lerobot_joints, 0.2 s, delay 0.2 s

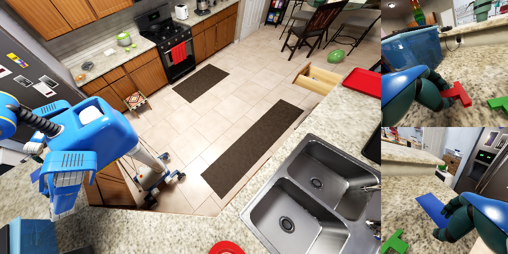R joints 12 75 -28 133 26 -86 122, 488 -345 342, 33 18 -92, 49 -87 0, 38, tips 15 20 124, 21 73 125, 4 74 125. L joints 50 6 -74 90 1 -102 135, 515 -118 254, 36 -27 -89, -71 -71 -7, 18, tips 15 -31 124, 22 -64 125, 4 -64 125. Torso joints 766. Base. Camera -312 733 1155, -25 -49 -84, -75 64 -15
{"right_j1.pos": 12.1, "right_j2.pos": 74.8, "right_j3.pos": -28.2, "right_j4.pos": 132.8, "right_j5.pos": 25.6, "right_j6.pos": -86.1, "right_j7.pos": 122.5, "right_grip.pos": 40, "right_thumb_x.pos": 15.4, "right_thumb_y.pos": 20.3, "right_thumb_z.pos": 124.0, "right_index_x.pos": 21.0, "right_index_y.pos": 73.4, "right_index_z.pos": 125.1, "right_middle_x.pos": 4.1, "right_middle_y.pos": 73.7, "right_middle_z.pos": 125.0, "left_j1.pos": 50.0, "left_j2.pos": 6.2, "left_j3.pos": -74.2, "left_j4.pos": 90.4, "left_j5.pos": 1.5, "left_j6.pos": -102.1, "left_j7.pos": 135.3, "left_grip.pos": 19, "left_thumb_x.pos": 15.0, "left_thumb_y.pos": -30.5, "left_thumb_z.pos": 123.8, "left_index_x.pos": 21.5, "left_index_y.pos": -63.6, "left_index_z.pos": 125.0, "left_middle_x.pos": 4.4, "left_middle_y.pos": -64.1, "left_middle_z.pos": 124.6, "t1.pos": 765.5, "forward.pos": 0.0, "left.pos": 0.0, "turn_left.pos": 0.0}

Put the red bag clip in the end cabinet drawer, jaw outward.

{"right_j1.pos": 16.1, "right_j2.pos": 65.1, "right_j3.pos": -36.0, "right_j4.pos": 130.6, "right_j5.pos": 17.5, "right_j6.pos": -91.4, "right_j7.pos": 123.6, "right_grip.pos": 40, "right_thumb_x.pos": 15.4, "right_thumb_y.pos": 20.0, "right_thumb_z.pos": 123.8, "right_index_x.pos": 21.1, "right_index_y.pos": 73.6, "right_index_z.pos": 125.2, "right_middle_x.pos": 4.1, "right_middle_y.pos": 73.8, "right_middle_z.pos": 125.1, "left_j1.pos": 52.9, "left_j2.pos": 23.5, "left_j3.pos": -80.2, "left_j4.pos": 113.9, "left_j5.pos": -1.3, "left_j6.pos": -99.9, "left_j7.pos": 128.6, "left_grip.pos": 3, "left_thumb_x.pos": 15.8, "left_thumb_y.pos": -37.4, "left_thumb_z.pos": 122.0, "left_index_x.pos": 20.5, "left_index_y.pos": -58.9, "left_index_z.pos": 123.9, "left_middle_x.pos": 4.4, "left_middle_y.pos": -63.2, "left_middle_z.pos": 124.3, "t1.pos": 765.4, "forward.pos": 0.0, "left.pos": 0.0, "turn_left.pos": 0.0}
